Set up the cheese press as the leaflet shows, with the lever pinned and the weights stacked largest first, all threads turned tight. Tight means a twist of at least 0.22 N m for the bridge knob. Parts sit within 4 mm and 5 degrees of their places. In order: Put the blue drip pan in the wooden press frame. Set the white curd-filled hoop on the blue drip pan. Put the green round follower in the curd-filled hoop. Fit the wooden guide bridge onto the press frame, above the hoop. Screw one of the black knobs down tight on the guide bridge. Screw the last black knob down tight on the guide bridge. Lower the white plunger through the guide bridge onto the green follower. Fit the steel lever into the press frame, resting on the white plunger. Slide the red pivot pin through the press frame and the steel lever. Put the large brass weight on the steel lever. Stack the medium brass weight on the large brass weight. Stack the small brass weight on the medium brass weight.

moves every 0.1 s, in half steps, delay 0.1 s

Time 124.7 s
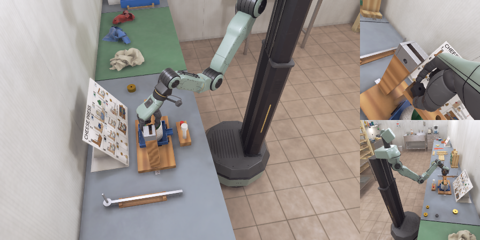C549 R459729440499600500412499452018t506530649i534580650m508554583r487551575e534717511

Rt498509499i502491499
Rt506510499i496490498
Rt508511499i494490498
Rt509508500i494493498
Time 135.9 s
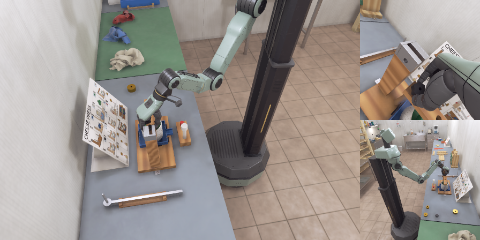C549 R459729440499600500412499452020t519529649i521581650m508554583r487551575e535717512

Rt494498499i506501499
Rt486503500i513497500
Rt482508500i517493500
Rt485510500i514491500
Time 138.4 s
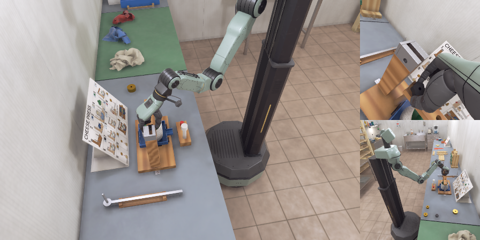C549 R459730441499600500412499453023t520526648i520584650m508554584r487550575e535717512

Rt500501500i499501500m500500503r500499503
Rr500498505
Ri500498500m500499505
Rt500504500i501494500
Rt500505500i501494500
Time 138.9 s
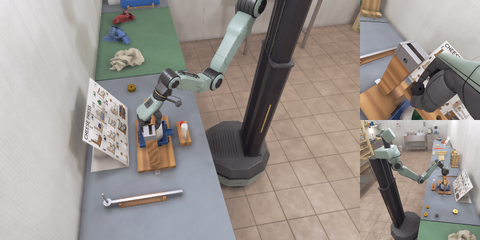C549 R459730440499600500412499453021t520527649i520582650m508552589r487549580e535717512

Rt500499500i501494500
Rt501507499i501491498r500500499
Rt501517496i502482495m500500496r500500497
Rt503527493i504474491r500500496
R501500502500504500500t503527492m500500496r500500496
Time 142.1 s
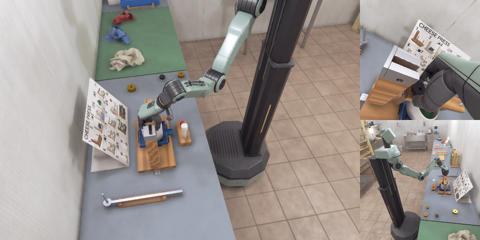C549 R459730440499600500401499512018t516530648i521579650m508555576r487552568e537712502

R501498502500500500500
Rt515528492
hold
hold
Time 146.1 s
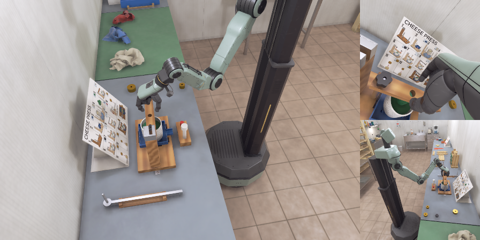C549 R456721469499600500400499499031t519521648i520591650m508552589r487548580e534721517

R492506604502482499500
R495510605502482499500
R497514605500482500500
R499518604500480500500
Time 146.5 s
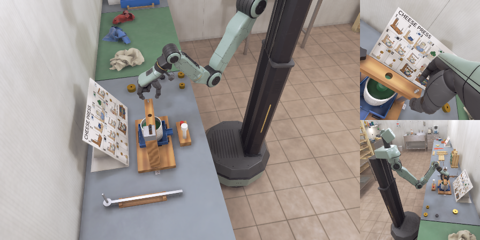C549 R455723492499600500401499485031t519521648i520591650m508552589r487548580e536728532

R499520604502480499500
R500524602500480497500
R502526601500480497500
R504530600502480499500
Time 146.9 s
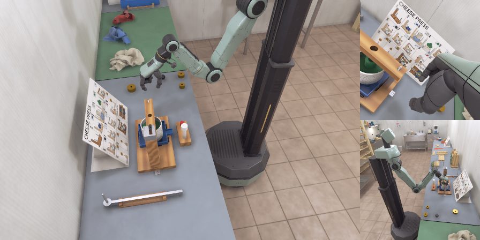C549 R455728515500600500405500469031t519521648i520591650m508552589r487548580e539733547

R504534600500480500500
R506536600500480500500
R508538599500480500500
R508542596502480499500
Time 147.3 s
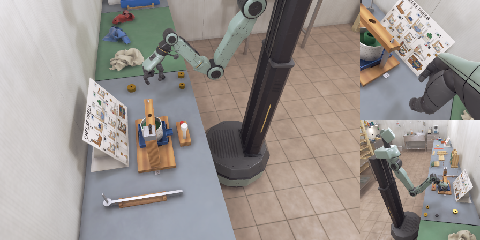C549 R456736537499600500411499455031t519521648i520591650m508552589r487548580e545736558

R508544596502480499500
R509544593500482500500
R509546593500484500500
R509548593502484499500
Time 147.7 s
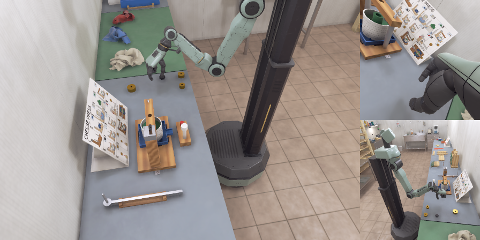C549 R458746558499600500418499442031t519521648i520591650m508552589r487548580e549738566

R510550592502484499500
R510550592502486499500
R509550591502490499500
R508550589
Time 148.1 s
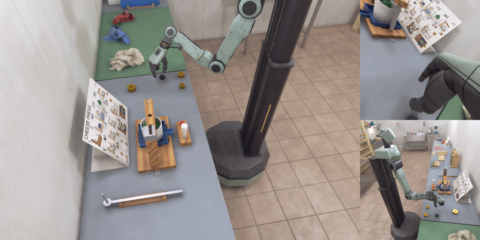C549 R460757578500600500425500434031t519521648i520591650m508552589r487548580e551737573

R507550585
R505544560
R502534534
R503518513
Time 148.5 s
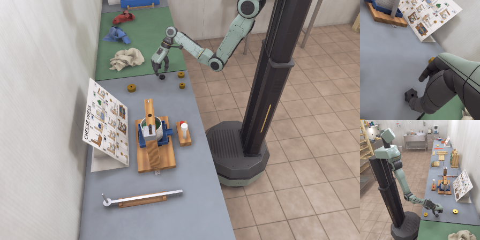C549 R461767592500600500425500434031t519521648i520591650m508552589r487548580e551737577

R501506504
hold
R499500498500500500500
hold
R500512497
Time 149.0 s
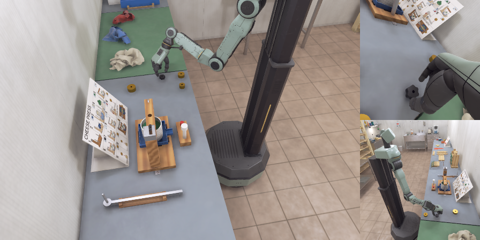C549 R461768592500600500425500434031t519521648i520591650m508552589r487548580e551737577

R500524497
R502530499
R500530500
R498524501
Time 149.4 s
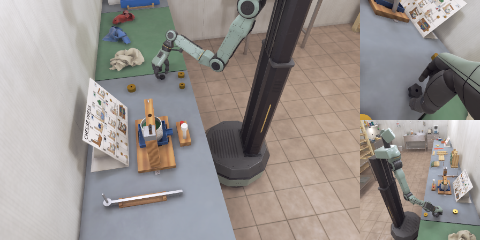C549 R461774592501600500425501434031t519521648i520591650m508552589r487548580e553738576

R500516500
R500508500
hold
hold
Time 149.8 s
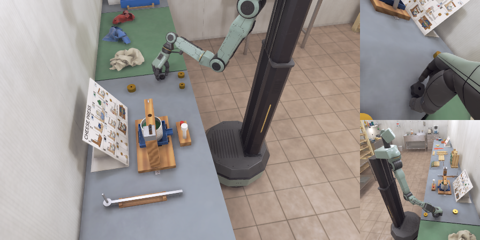C549 R461776592500600500425500434031t519521648i520591650m508552589r487548580e553738576

Rt500501500i500499500
Rt500504500i500496500
hold
Rt500504500i500496500
Rt500504500i500496500
Ri500496500
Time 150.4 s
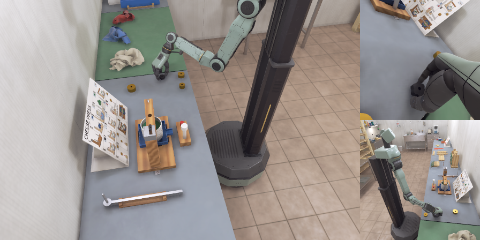C549 R461776592500600500425500434023t520527649i520585650m508552589r487548580e553738576

Rt500504500i500496500
Rt500504500i500496500
Rt500504500i500496500
Rt500504500i500496500
Rt500504499i500495499
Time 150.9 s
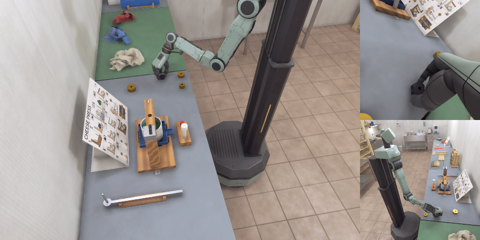C549 R461776592500600500425500434017t520530649i520582650m508552589r487548580e553738576

Rt501514496i502485496m500500497r500500497
Rt502524493i504477493m500500496r500500496
Rt502525492i504475492m500500496
R500498500t502525493i504474492m500500496r500500497
R500486500m500500496r500500497
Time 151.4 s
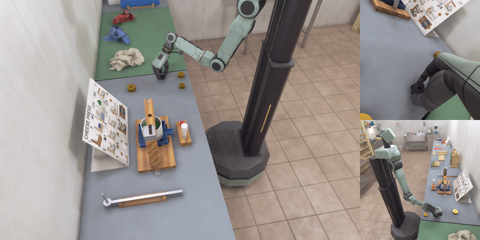C549 R461776592500600500425500434015t520532648i521580650m508553585r487548576e553738576

R500472500m500500496r500500497
R500466500t503526492m500500496r500501497
R500466500m500500496r500501497
R500478500
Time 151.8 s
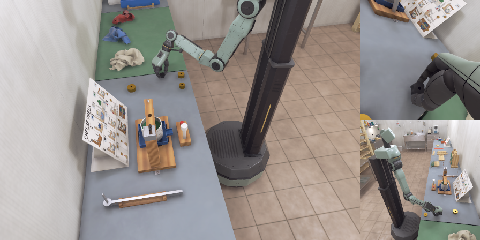C549 R461770592500600500425500434015t520532648i521580650m508553580r487549572e552737576

Rm500501497r500501497
hold
hold
R499490483r500502499
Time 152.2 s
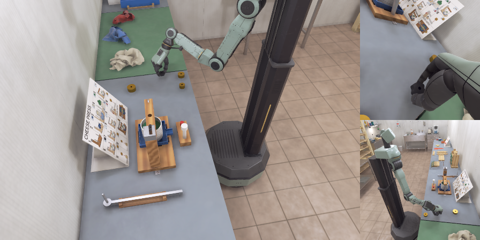C549 R461768592500600500425500434016t520532648i521580650m508554576r487550568e552737577

R497478464
R495462443500502500500
R492450424
R492444417
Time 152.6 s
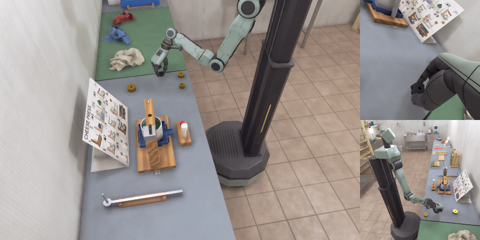C549 R460762583500600500425500434016t520532648i521580650m508554576r487552568e552738573

R492444417
R491444415498502501500
R492446414
R491446412
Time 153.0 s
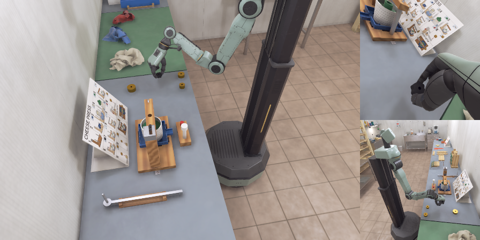C549 R458748561500600501424500435016t520532648i521580650m508554576r487552568e548737568

R489444414
R492446414
R492446414498502501500
R492448414
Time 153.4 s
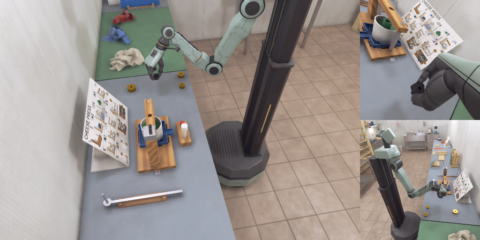C549 R456738545500600501424500435016t520532648i521580650m508554576r487552568e542735562

R491448412499502498500
R490450411499502498500
R490452411
R491454409
